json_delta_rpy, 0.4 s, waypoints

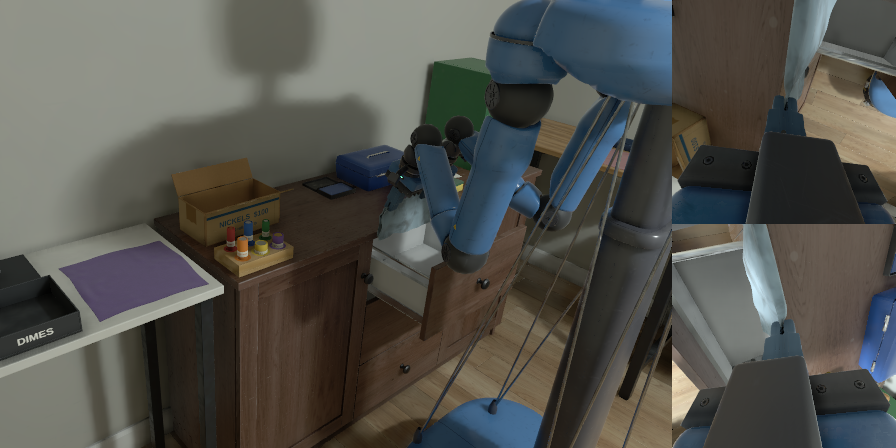R 476 -81 902, 37 1 -93, 93 2 37, 3. L 471 56 899, 37 1 -93, -93 -2 -37, 3. Base. Camera -430 1144 1511, 64 -63 -44, -67 -74 7

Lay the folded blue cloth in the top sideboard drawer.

{"right": {"position": {"x": -74.9, "y": -118.0, "z": -53.5}, "rotation": {"roll": -0.4, "pitch": 6.7, "yaw": -1.4}, "grip": 0.00}, "left": {"position": {"x": -71.3, "y": -117.9, "z": -55.0}, "rotation": {"roll": 0.0, "pitch": 6.9, "yaw": -1.3}, "grip": 0.00}, "base": {"forward": -0.1, "left": 0.2, "turn_left": 0.0}}
